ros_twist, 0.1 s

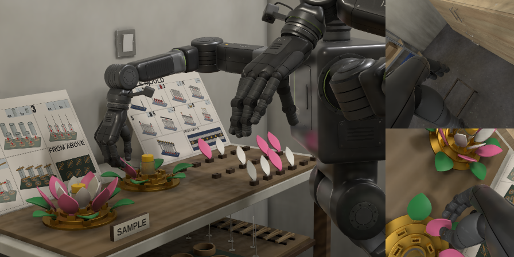R 490 -272 99, -26 -30 -92, 62 68 -39, 14, tips 15 32 124, 23 62 125, 6 62 125, -10 40 66, -22 40 58. L 243 424 316, 0 0 -100, -87 -50 0, 96, tips 15 12 123, 21 -106 124, 4 -106 125, -13 -107 122, -28 -104 102. Base. Camera 436 1410 504, -8 -98 -19, -100 8 -3

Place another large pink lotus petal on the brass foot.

right_twist: {linear: {x: -0.009, y: -0.020, z: 0.072}, angular: {x: 0.00, y: 0.00, z: -0.22}}
right_gripper: {position: 0.014}
right_thumb: {thumb_x: 0.000, thumb_y: 0.000, thumb_z: 0.000}
right_index: {index_x: 0.000, index_y: 0.000, index_z: 0.000}
right_middle: {middle_x: 0.000, middle_y: 0.000, middle_z: 0.000}
right_ring: {ring_x: 0.000, ring_y: 0.000, ring_z: 0.000}
right_little: {little_x: 0.000, little_y: 0.000, little_z: 0.000}
left_twist: {linear: {x: 0.000, y: 0.000, z: 0.000}, angular: {x: 0.00, y: 0.00, z: 0.00}}
left_gripper: {position: 0.096}
left_thumb: {thumb_x: 0.000, thumb_y: 0.000, thumb_z: 0.000}
left_index: {index_x: 0.000, index_y: 0.000, index_z: 0.000}
left_middle: {middle_x: 0.000, middle_y: 0.000, middle_z: 0.000}
left_ring: {ring_x: 0.000, ring_y: 0.000, ring_z: 0.000}
left_little: {little_x: 0.000, little_y: 0.000, little_z: 0.000}
cmd_vel: {linear: {x: 0.000, y: 0.000}, angular: {z: 0.00}}
